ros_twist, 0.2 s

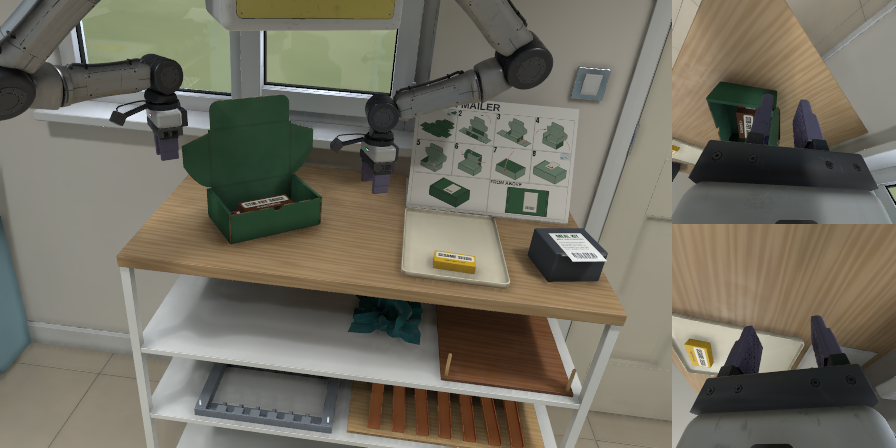R 145 -244 108, 0 0 -100, 100 -5 0, 62. L 256 225 183, 0 0 -100, 98 17 0, 28. Base. Camera -960 308 659, 81 -34 -48, -35 -93 6

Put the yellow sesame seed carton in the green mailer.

right_twist: {linear: {x: -0.217, y: -0.083, z: -0.007}, angular: {x: 0.00, y: 0.00, z: -0.46}}
right_gripper: {position: 0.062}
left_twist: {linear: {x: 0.000, y: 0.000, z: 0.000}, angular: {x: 0.00, y: 0.00, z: 0.00}}
left_gripper: {position: 0.028}
cmd_vel: {linear: {x: 0.000, y: 0.000}, angular: {z: 0.00}}
